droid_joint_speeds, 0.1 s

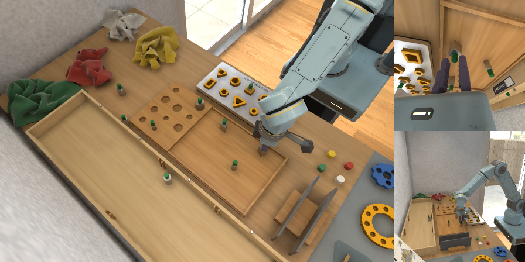R joints -17 33 -15 103 -3 52 47, 562 57 70, 0 0 -100, 90 43 0, 19. Torso joints 456. Base. Camera 918 157 737, -35 -36 -87, -68 73 -3

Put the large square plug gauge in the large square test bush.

[0.05, 0.03, 0.05, 0.03, 0.07, -0.07, -0.03, 0.74, 0.000, 0.000, 0.000, 0.00]
